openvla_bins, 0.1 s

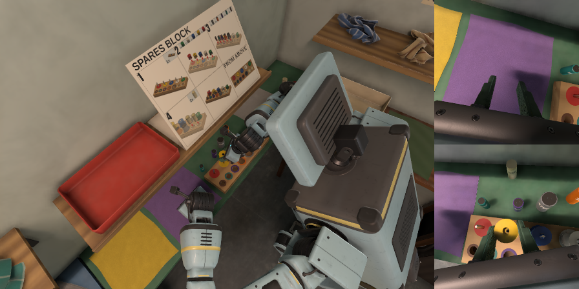R 27 46 1000, -45 31 84, 34 -81 48, 37. L -119 225 916, -33 20 92, 63 -68 37, 38. Base. Camera 969, -6 -54 -84

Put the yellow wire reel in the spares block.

128 129 129 128 128 128 60 128 128 128 128 128 128 88 128 128 128
